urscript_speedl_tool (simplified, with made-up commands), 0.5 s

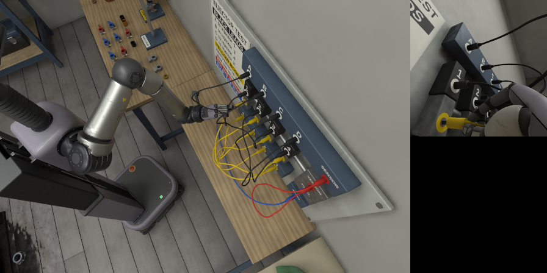R 37 756 423, 98 17 11, 20 -88 -43, 0, tips 13 32 104, 15 47 105, 5 36 61, -8 34 55. Base. Camera 1819, -8 92 38, 100 8 0

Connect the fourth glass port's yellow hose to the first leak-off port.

speedl(in_tool([0.016, -0.001, 0.034, 0.00, 0.00, 0.00]), a=5)
rq_move(255)
set_thumb([0.004, 0.036, -0.016])
set_index([0.006, -0.036, -0.017])
set_middle([0.000, -0.001, -0.009])
set_ring([0.000, 0.001, -0.010])
set_base([-0.001, 0.000, -0.001])
